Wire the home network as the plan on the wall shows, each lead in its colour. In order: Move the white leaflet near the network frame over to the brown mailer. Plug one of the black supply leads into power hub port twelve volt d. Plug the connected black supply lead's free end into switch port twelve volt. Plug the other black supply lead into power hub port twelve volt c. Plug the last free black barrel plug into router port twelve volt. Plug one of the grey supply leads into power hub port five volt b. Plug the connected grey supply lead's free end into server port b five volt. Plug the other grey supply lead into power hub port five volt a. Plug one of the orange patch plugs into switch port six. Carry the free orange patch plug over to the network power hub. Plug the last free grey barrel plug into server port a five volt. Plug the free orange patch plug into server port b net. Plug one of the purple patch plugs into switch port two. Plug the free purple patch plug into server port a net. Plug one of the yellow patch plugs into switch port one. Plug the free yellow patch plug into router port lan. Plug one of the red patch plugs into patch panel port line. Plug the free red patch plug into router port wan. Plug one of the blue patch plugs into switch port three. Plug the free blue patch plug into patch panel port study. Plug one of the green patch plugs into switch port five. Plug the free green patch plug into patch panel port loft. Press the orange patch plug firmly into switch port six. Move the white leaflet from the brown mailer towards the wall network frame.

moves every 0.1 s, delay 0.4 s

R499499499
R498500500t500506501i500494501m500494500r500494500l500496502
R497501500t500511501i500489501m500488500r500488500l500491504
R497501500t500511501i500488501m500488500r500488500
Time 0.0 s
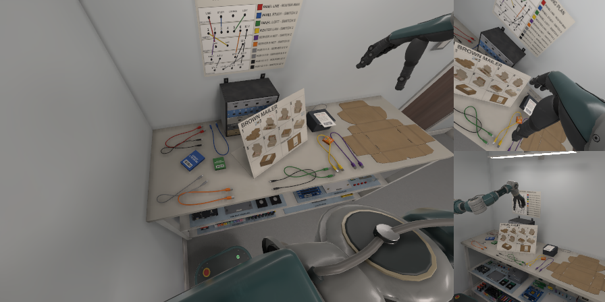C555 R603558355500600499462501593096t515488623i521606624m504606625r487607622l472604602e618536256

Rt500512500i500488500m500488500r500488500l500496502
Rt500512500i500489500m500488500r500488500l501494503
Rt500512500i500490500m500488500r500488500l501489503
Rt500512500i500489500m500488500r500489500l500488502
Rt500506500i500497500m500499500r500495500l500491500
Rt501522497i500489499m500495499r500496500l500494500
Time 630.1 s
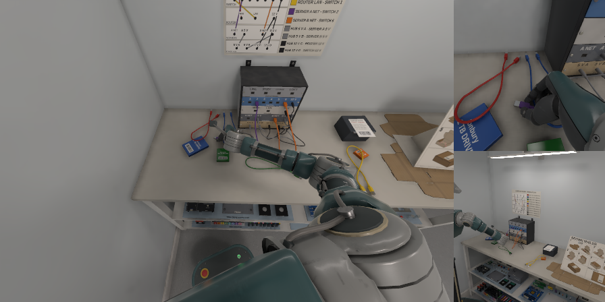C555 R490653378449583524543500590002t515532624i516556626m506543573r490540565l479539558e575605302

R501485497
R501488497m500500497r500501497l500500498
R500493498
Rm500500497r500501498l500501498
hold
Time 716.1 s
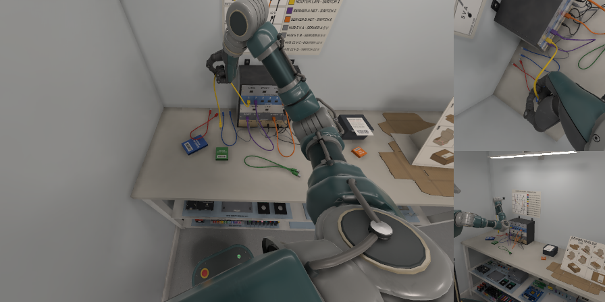C555 R485571382417547531554582520000t517542607i519551608m507545563r490543556l478542551e560580324

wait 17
R493504501
R485510505
R478515508
R475516510
R474517510
R475518509
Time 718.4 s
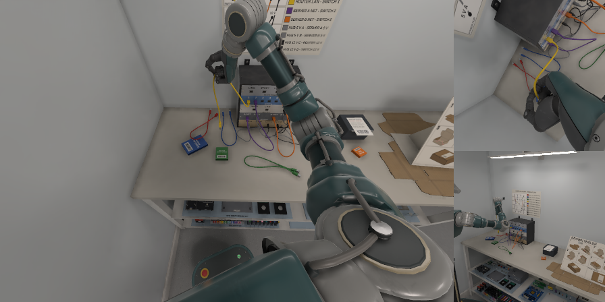C555 R483572383417546531554582520000t517542607i519551608m507545563r490543556l478542551e559581325

R483519505501499498500
R494520500501497497500
R507517494502496496500
R517515490502495495500
R521514488502495494500
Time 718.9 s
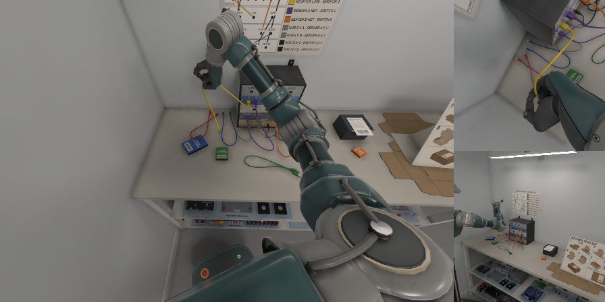C555 R471581388417547531554582520000t517542607i519551608m507545563r490543556l478542551e551583326

R521514488502495494500
R520514488502495494500e524502492
R520514489501495494500
R521514489502494494500
R520514488502494493500
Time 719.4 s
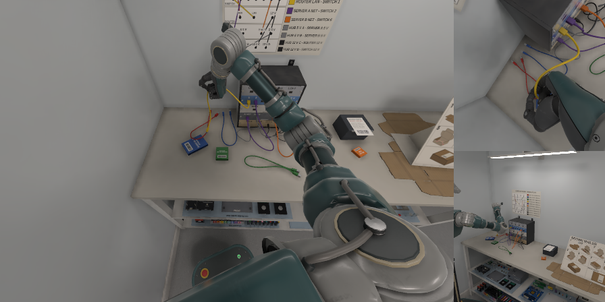C555 R477590385419552526558576527000t517542607i519551608m507545563r490543556l478542551e556587323

R519514488504494491500
R518515488505494489500
R518515488506494488500
R519515489506494488500
R519515489506494488500
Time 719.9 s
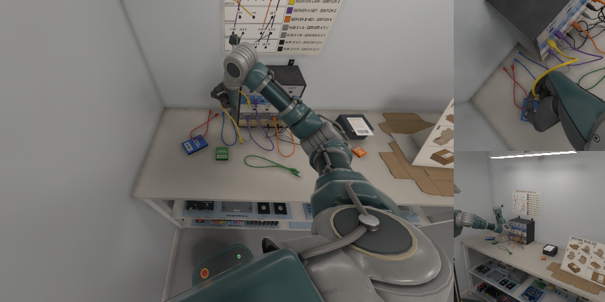C555 R488597380423561521564568536000t517542607i519551608m507545563r490543556l478542551e568588318

R518515489505494488500
R516515489506493487500
R515515489506493487500
R513515490505495490500
R511516491503498494500
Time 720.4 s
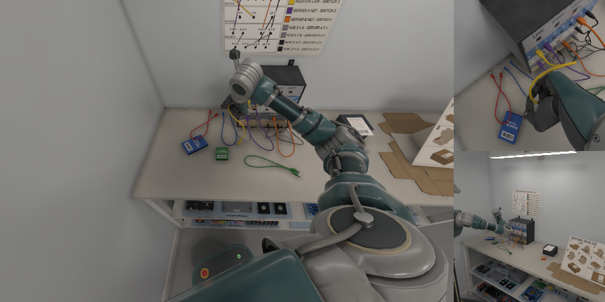C555 R498606374435573520571550549000t517542607i519551608m507545563r490543556l478542551e577587313

R508519491501499498500
R505520492
R503517494e508500493
R501512495t504519486i504483486
R500506496t503511494i502491492m500499502r500499502l500499501
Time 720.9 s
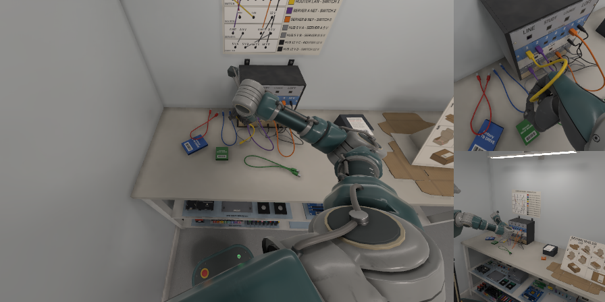C555 R505615370446582521574534559000t517542607i519551608m507545563r490543556l478542551e584587309

Rt501494499i499509498m500499506r500498506l501499503
Rt500480500i497522500m500499509r500498505l501497506
Rt499477501i497522501m500500505r500499507l501498507
Rt499480499m500500506r500499505
Rt500487498r500499503
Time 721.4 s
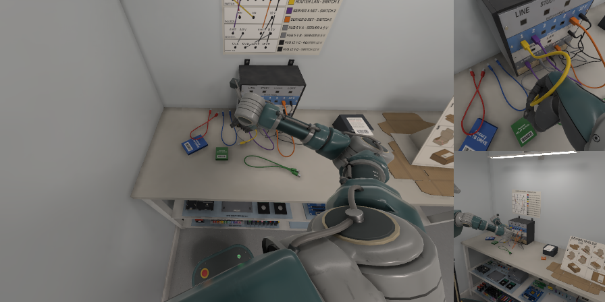C555 R507622368446581521573534559000t517542607i519551608m507544564r490542557l478541552e587588306

R500500499t500494499r500500501
R499498499501499499500t500501500
R498491499505495496500t500503500
R497482498510491492500
R497477498513489490500t500502500
